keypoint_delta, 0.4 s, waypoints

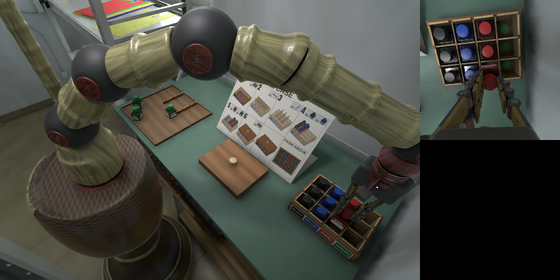R 372 564 276, 0 100 1, 59 1 -81, 25. Base. Camera 715, -1 72 70, 100 2 0

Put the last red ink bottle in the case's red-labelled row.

R500525500506500492494500508 B500500500
